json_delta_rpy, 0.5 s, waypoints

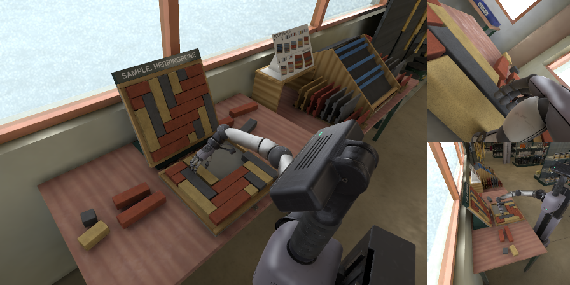R 537 -301 856, 8 30 -95, 24 92 31, 56, tips 12 4 104, 18 73 105, 3 73 105, -11 73 102. Base. Camera 100 357 1720, 37 -65 -66, -84 -54 6

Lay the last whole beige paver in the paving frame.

{"arm": {"position": {"x": 1.2, "y": 5.5, "z": 0.0}, "rotation": {"roll": 0.0, "pitch": 0.0, "yaw": -0.1}, "grip": 0.65, "thumb": {"thumb_x": 1.0, "thumb_y": 3.2, "thumb_z": 0.0}, "index": {"index_x": -0.1, "index_y": -1.0, "index_z": 0.0}, "middle": {"middle_x": 0.3, "middle_y": -0.8, "middle_z": 0.0}, "ring": {"ring_x": 0.0, "ring_y": -0.2, "ring_z": 0.0}}, "base": {"forward": 0.3, "left": 0.1, "turn_left": 0.0}}
